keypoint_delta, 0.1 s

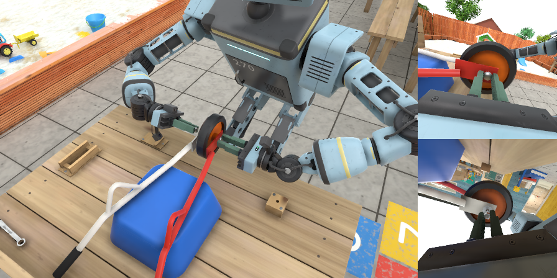R -50 626 683, 85 0 -52, 45 51 74, 13. L 44 625 628, -86 0 50, 50 -1 86, 20. Base. Camera 758, 0 70 71, 100 0 0

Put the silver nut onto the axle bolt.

R501500499503502504498498497 L499500501499500495503500503 B500500500
